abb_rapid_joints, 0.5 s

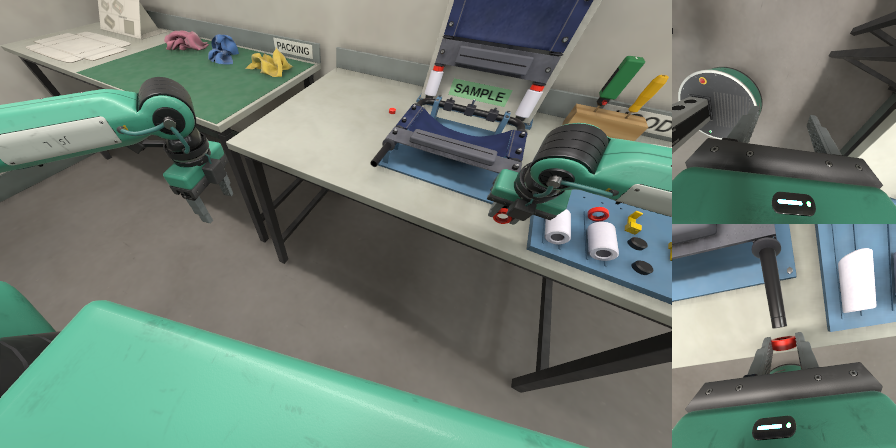R joints 101 51 -103 117 -106 80 83, 577 -239 874, 33 -9 -94, -25 -97 0, 34. L joints 114 77 -110 128 -84 90 -41, 430 368 893, 0 0 -100, 100 -1 0, 72. Torso joints 507. Base. Head 15 51. Camera 128 20 1293, 61 16 -78, 26 -97 0
T_ROB_R: MoveAbsJ [101.0,50.7,-102.8,117.4,-106.2,80.2,83.4], vmax, fine, tool0;
T_ROB_R: g_MoveTo 33.7;
T_ROB_L: MoveAbsJ [113.5,77.1,-109.6,127.6,-84.2,89.6,-41.0], vmax, fine, tool0;
T_ROB_L: g_MoveTo 72.0;
Set_torso [507.3];
Set_base [0.0,0.0,0.0];
Set_head [15.0,50.7];

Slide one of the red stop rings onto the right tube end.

T_ROB_R: MoveAbsJ [100.2,48.9,-102.3,111.2,-106.2,79.4,79.7], vmax, fine, tool0;
T_ROB_R: g_MoveTo 23.9;
T_ROB_L: MoveAbsJ [113.4,77.0,-109.6,127.4,-84.2,89.6,-41.0], vmax, fine, tool0;
